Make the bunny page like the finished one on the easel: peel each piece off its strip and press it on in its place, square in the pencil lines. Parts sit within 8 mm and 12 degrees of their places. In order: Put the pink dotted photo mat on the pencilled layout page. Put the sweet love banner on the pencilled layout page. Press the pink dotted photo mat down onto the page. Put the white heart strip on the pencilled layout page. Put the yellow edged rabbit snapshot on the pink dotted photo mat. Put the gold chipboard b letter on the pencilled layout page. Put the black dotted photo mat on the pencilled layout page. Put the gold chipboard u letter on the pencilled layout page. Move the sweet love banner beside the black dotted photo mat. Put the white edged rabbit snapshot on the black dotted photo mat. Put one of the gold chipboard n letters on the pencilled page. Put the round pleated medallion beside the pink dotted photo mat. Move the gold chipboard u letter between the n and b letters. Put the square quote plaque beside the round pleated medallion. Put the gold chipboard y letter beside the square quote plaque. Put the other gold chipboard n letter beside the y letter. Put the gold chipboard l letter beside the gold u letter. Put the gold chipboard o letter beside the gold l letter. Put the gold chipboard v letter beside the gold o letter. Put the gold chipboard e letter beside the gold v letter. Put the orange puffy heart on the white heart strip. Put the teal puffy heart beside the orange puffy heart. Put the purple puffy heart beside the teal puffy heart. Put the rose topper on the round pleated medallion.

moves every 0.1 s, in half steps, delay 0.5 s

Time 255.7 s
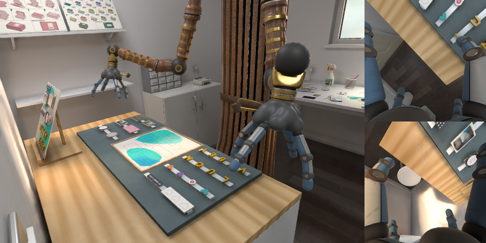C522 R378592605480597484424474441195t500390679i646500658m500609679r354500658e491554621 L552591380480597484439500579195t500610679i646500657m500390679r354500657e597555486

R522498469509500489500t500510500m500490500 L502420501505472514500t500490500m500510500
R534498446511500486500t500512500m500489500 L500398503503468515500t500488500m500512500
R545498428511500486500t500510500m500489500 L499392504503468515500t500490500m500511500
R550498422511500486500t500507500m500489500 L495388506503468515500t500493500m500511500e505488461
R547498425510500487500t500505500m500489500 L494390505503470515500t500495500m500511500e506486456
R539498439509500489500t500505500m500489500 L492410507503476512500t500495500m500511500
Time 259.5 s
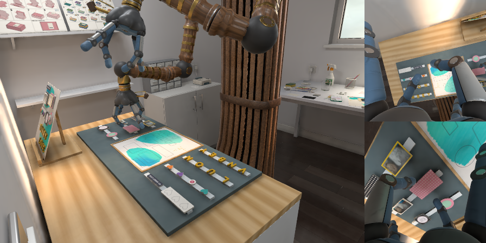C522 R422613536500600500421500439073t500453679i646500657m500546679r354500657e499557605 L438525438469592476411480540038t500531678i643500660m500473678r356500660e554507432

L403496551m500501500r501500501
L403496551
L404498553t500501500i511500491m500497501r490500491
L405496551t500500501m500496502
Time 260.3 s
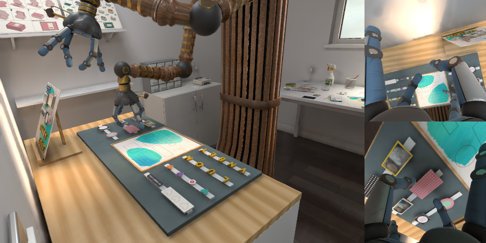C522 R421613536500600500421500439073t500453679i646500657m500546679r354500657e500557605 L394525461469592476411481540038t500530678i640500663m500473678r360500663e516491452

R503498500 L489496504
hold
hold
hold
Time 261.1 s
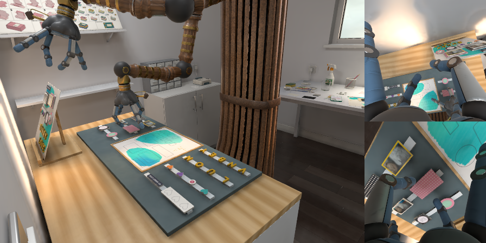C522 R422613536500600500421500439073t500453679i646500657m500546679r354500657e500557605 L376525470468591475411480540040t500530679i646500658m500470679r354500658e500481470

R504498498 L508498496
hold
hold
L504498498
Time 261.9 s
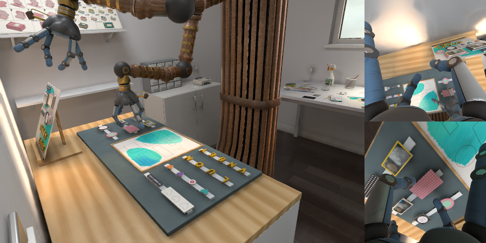C522 R421613536500600500421500439073t500453679i646500657m500546679r354500657e500557605 L376525470468591475411479541040t500530679i646500658m500470679r354500658e500482470

R506496499 L564498463498536493500t500499499i499500500m500502499r500500499
L579498452499536492500t500498499i497500502m500503499r502500501e558528431
L590498445497536490500t500501500i501500499m500500501r497500497e564526430
L591498444497536490500t500499500i499500502m500502499r497500497e567524433
L593504445497536490500t500499500i497500503r498500498e569526440
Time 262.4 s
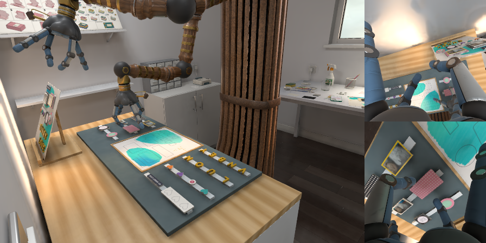C522 R421613537500600500421500439073t500453679i646500657m500546679r354500657e500557605 L379525469467592477415482549034t500527678i646500658m500473678r355500658e504484465

L593506445497536490500i494500505m500502499r499500499e571522444
L593512445499536489500i494500505r499500499e570518448
L591516444499536489500i494500505m500501500e571518454
L590522445497536490500t500501501i506500495m500498501r495500496e572520459
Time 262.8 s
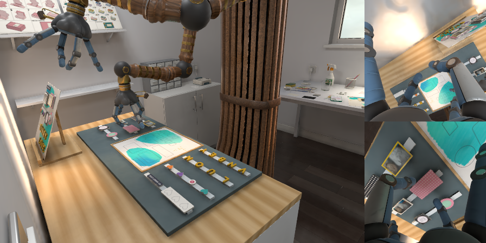C522 R422613536500600500421500439073t500453679i646500657m500546679r354500657e500557605 L395525458467593484430488571033t500527678i644500659m500474678r360500663e519492449

L589528447497536490500e571520464
L587534448497536490500r495500496e570520468
L585542449497536490500r495500496e568518474
L581548451497536490500r495500495e566518480
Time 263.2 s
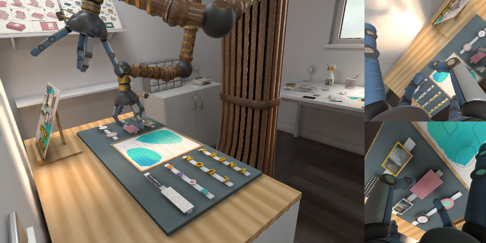C522 R422613536500600500421500439073t500453679i646500657m500546679r354500657e500557605 L417527445470595491455494589029t500526678i638500664m500476677r363500666e535497437

L577556456499536489500i501500499r496500496e559518485
L570564461497534490500r496500496e554518489
L565570461497534490500e552516492
L560576465497536490500e544516496
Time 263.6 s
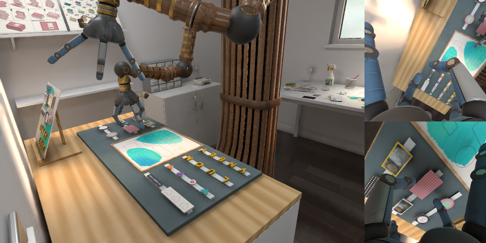C522 R422613536500600500421500439073t500453679i646500657m500546679r354500657e500557605 L434534435473596495477499597032t500527679i645500658m500474678r359500662e553503430

L553582470496536492500e537516501
L547588475494534491500e528516503
L539592479496534492500e519514505
L532594484497536490500e510512507
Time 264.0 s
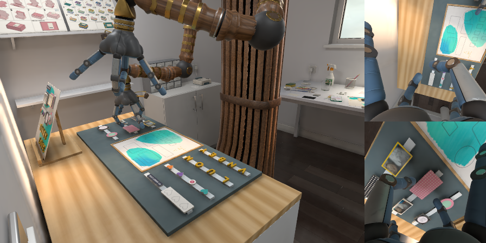C522 R422613536500600500421500439073t500453679i646500657m500546679r354500657e500557605 L450547425479598500504501600032t500527679i646500658m500474678r358500661e567507427

L528594486496536492500e501510508
L523598490496536492500e494510508
L519600492496534492500e484510511
L512600494496534492500e475510513
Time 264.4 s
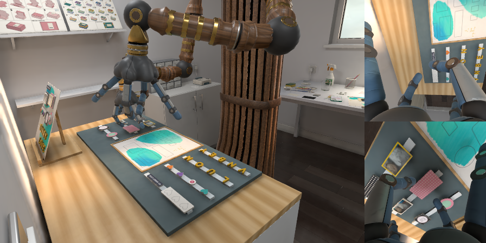C522 R422613536500600500421500439073t500453679i646500657m500546679r354500657e500557605 L461566419485599502531503595032t500527679i646500657m500474678r358500661e575512428

L510596497495536494500e469508514
L506586502495536494500e465506513
L503566502495530494500
L500542503495516496500
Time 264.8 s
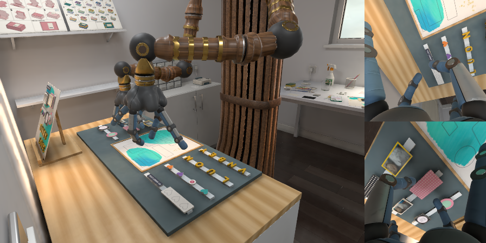C522 R422613536500600500421500439073t500453679i646500657m500546679r354500657e500557605 L467591415493600503559502581032t500527679i646500657m500474678r358500661e575514430

L500520503
L503506502499500502500
hold
L502498501500500500500
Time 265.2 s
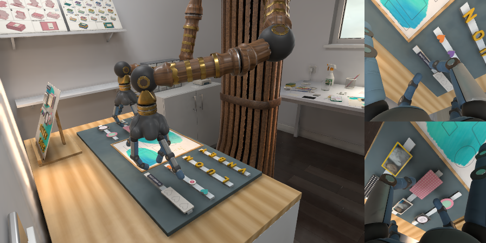C522 R422613536500600500421500439073t500453679i646500657m500546679r354500657e500557605 L468609414499600502576500564032t500527679i646500657m500474678r358500661e569516433

hold
hold
hold
hold
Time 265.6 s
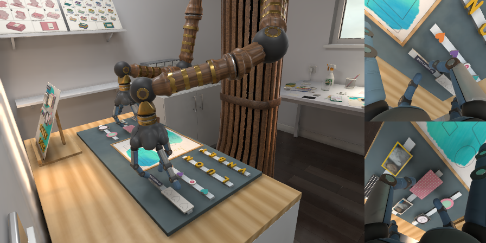C522 R422613536500600500421500439073t500453679i646500657m500546679r354500657e500557605 L469613414500600500579500561032t500527679i646500657m500474678r358500661e569517434

hold
R500500503 L499496504
R499500504
hold
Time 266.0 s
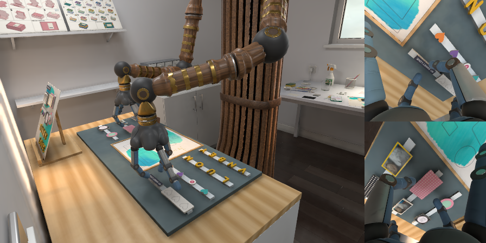C522 R422613536500600500421500439073t500453679i646500657m500546679r354500657e500557605 L468613414500600500579500561032t500527679i646500657m500474678r358500661e568516434

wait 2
R504514501 L502514504
R506528499501500498500 L504528505
R504532501 L504530505
R502526501 L502524504
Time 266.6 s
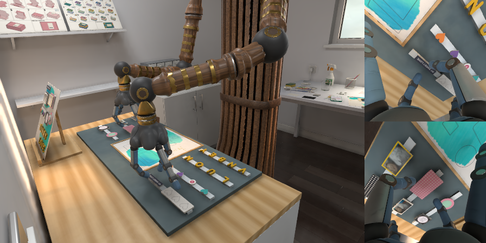C522 R422613537500600500421500439073t500453679i646500657m500546679r354500657e500557605 L468613415500600500579500561032t500527679i646500657m500474678r358500661e568516434

R502520501 L500520503
R500516503 L500514503
L502506501
hold
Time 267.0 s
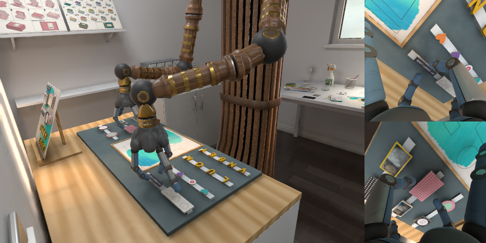C522 R422618536500600501421501439073t500453679i646500657m500546679r354500657e500557605 L469618415500600500579500561032t500527679i646500657m500474678r358500661e567518435

R502500501
hold
hold
hold
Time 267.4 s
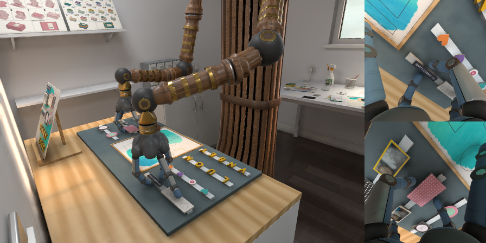C522 R422622536500600501421501439073t500453679i646500657m500546678r354500657e500557605 L468622415500600500579500561032t500526679i646500657m500474678r358500661e566519437

R502502501 L500502503
R502506501m500501501 L500506503
hold
Lm500499501
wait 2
R502500501 L502500501t500501501
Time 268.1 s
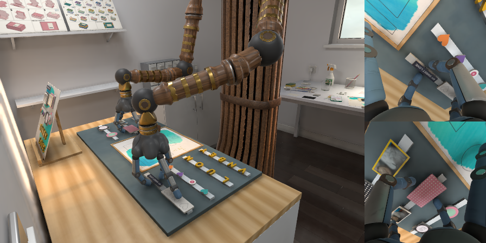C522 R422622536500600500421500439072t500453679i646500657m500546678r354500657e500557605 L468622415500600500579500561032t500526678i646500657m500474678r358500661e565519437

R503496502t500503500m500499501 L503496502t500498501m500501501r496500496
R503494502t500508500m500493500 Lt500492500m500507500
Rt500512500m500488500 L502496504t500487500m500512500
Rt500501500m500497499 Lt500498499m500503499r496500497
R500498503t500502499i497500502m500495498r503500502 Lt500497498i495500504m500505497r498500499
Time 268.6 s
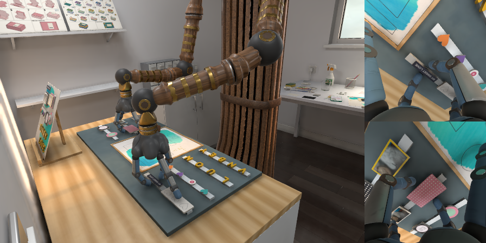C522 R422622536500600500421500439072t500453679i646500657m500546679r354500657e500557605 L468622415500600500579500561032t500526679i646500657m500474679r358500661e565519437

Rt500503499i495500504m500494498r505500504 L502498501t500497498i493500506m500507497r501500500
Ri495500504r505500504 Li493500506r503500503
Ri493500506r507500506 Li494500505r503500502
Rt500502499i493500505r507500505 Li495500504
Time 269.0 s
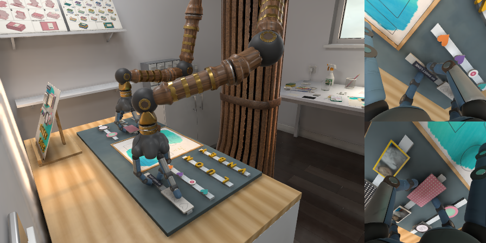C522 R422621536500600500421500439057t500463679i646500657m500539679r354500657e500557605 L468621415500600500579500561016t500517679i646500657m500481680r358500661e566519437

R502494501 L502494504t500497499i496500503
R502490501i497500502r503500502 L502488504r504500503e495490494
R500484503 L502482501
R500478503 L502478501
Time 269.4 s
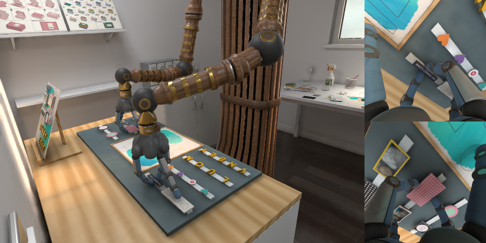C522 R422621536500600500421501439054t500463679i639500664m500537679r361500664e500557605 L468621415500600500579500561014t500517678i638500664m500482679r361500663e566519437

R502480501 L502480504
R502484501 L500484503
L502490501
hold
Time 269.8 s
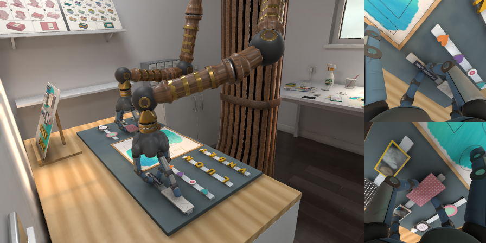C522 R422619536500600500421501439054t500463679i635500666m500537678r365500666e500557605 L468619415500600500579500561014t500517679i635500666m500483679r363500665e567518435

hold
L500498503
hold
hold
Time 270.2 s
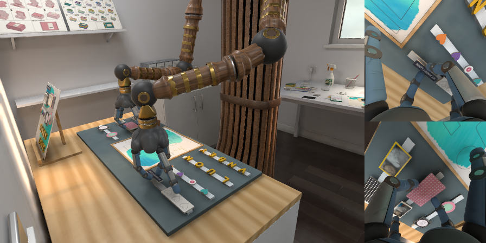C522 R422616536500600500421501439054t500463678i635500667m500537678r365500667e500557605 L468616415500600500579500561014t500517679i635500666m500483679r365500666e568517435

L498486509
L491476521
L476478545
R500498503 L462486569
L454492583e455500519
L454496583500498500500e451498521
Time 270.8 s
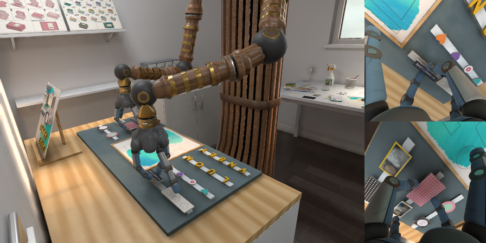C522 R422616536500600500421501439054t500463678i635500667m500537678r365500667e500557605 L468616415500600500579500561014t500517679i635500666m500483679r365500666e568517434

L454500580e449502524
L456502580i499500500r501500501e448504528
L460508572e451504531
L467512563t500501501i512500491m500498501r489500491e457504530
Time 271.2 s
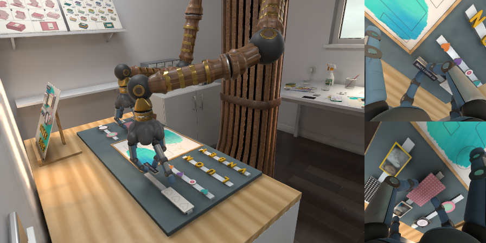C522 R422616536500600501421501439054t500463678i635500667m500537678r365500667e500557605 L462612426500600500579500561014t500517679i635500666m500483679r365500666e562518437

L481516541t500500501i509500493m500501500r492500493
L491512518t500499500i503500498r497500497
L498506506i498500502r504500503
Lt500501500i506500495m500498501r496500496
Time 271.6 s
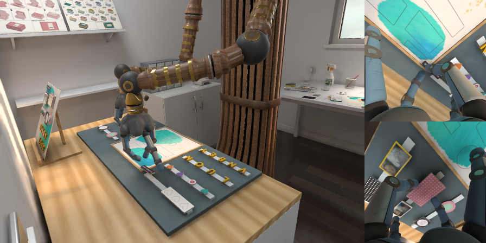C522 R422616536500600501421501439054t500463678i635500667m500537678r365500667e500557605 L452612443500600500579500562007t500514678i634500667m500487677r365500667e553518442

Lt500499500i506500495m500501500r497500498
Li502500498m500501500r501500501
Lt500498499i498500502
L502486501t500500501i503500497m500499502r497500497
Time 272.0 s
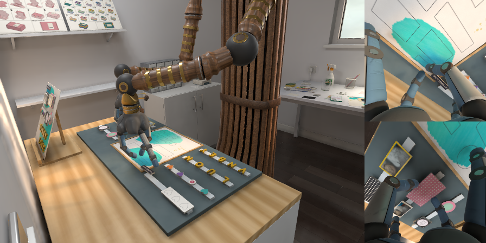C522 R422616536500600500421501439054t500463678i635500667m500537678r365500667e500557605 L447616451500600500579500562006t500514678i639500664m500488677r359500662e549519446

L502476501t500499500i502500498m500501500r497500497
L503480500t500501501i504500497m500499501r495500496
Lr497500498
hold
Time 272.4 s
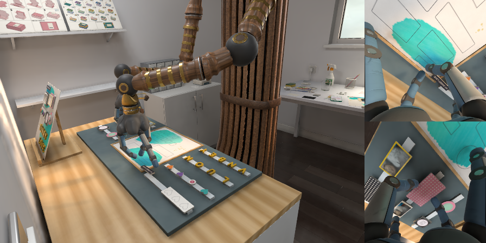C522 R422616536500600500421501439054t500463679i635500667m500537678r365500667e500557605 L447616451500600500579500562004t500513678i642500661m500488677r359500662e549519446

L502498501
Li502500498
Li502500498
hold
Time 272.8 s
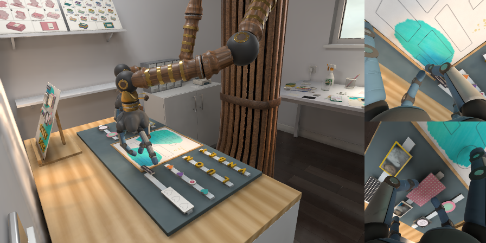C522 R422616536500600500421501439054t500463679i635500667m500537678r365500667e500557605 L448613451500600500579500562005t500513679i646500658m500488678r354500658e550519445

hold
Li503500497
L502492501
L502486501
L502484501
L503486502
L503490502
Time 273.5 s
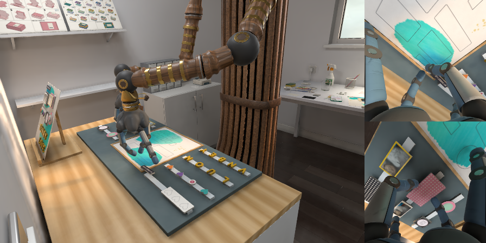C522 R422616536500600500421501439054t500463678i635500667m500537678r365500667e500557605 L448613451500600500579500562006t500513679i644500660m500487679r354500657e550519445

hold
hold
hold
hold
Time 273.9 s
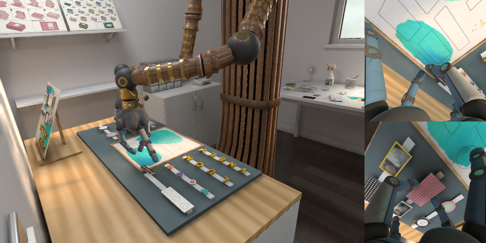C522 R422616536500600500421501439054t500463679i635500667m500537678r365500667e500557605 L448610451500600500579500562006t500513679i644500660m500487679r354500657e550518444

hold
Lt500514505m500486505
Lt500540509m500459510
Lt500566507m500427506
Lt500570499m500427499
Lt500553492m500440490
Lt500528493m500467491
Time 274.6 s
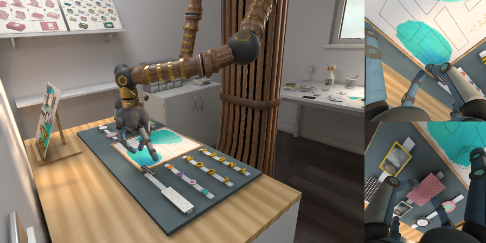C522 R422616536500600500421501439054t500463679i635500667m500537678r365500667e500557605 L448610451500600500579500562021t500521682i644500660m500480681r354500657e550518444

Lt500515495
hold
L503498500t500497499i502500498m500500499
R502488497 L505498494t500482499m500507499
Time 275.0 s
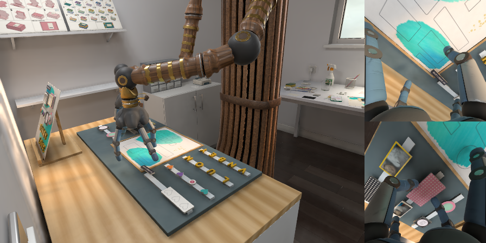C522 R422616536500600500421501439054t500463679i635500667m500537678r365500667e500557605 L448610451500600500579500562169t500595684i644500660m500406685r354500657e550518444

R505476494 L511498486t500485499m500511500
R507476485 L514498478m500511500
R507484475 L514498478498500499500t500498500m500512500
R509490469 L514498478t500497500m500511500
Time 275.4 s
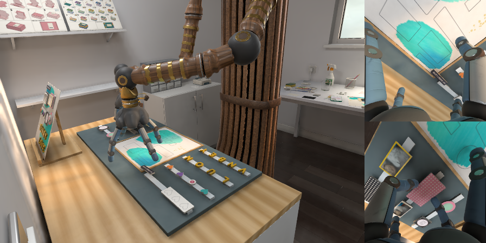C522 R422616536500600500421501439054t500463678i635500667m500537678r365500667e500557605 L448610451500600500579500562195t500608680i644500660m500391679r354500657e550518444

R510494467 L513498480t500496500m500511500
R509494469 L515498481t500494500m500511500
R509494469 L515498481t500493500m500511500
R512496469497498500500 L513498480t500493500m500512500e506490489
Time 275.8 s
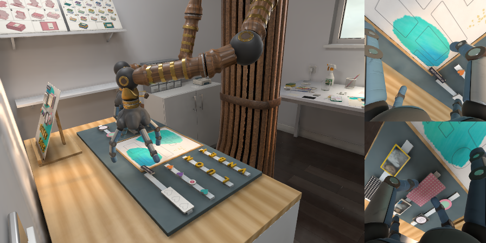C522 R423612533500600500421500439054t500463679i635500667m500537678r365500667e497556604 L450610446500600500579500562168t500592679i643500661m500405679r354500657e552518442

R509496469 L513498480t500493500m500512500
R509498469 L514498478t500493500m500512500
R509498469 L516500479t500492500m500512500
R510498467 L515498481t500492500m500512500
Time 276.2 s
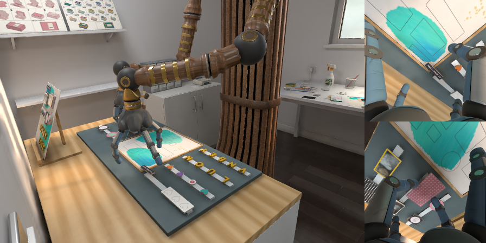C522 R425611525500600501421501439054t500463679i635500667m500537678r365500667e494555602 L453610442500600500579500562147t500586679i643500661m500419679r354500657e555518441

R509498469 L515498481t500492500m500512500
R509498469 L513498480t500490500m500512500
R509498469 L513498480t500488500m500512500
R509498469 L513498480t500488500m500513497
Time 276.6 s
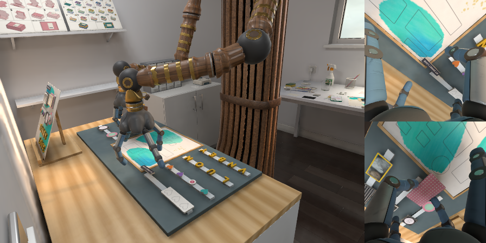C522 R426611518500600500421500438054t500463679i635500667m500537678r365500667e491554599 L455610437500600500579500562123t500576679i643500661m500433679r354500657e558517439

R509498469 L515500481t500488500m500513492
R509498469 L515502481t500487500m500511489
R509498469 L513502483t500487497m500511487
R510498470 L512502481t500487491m500511491
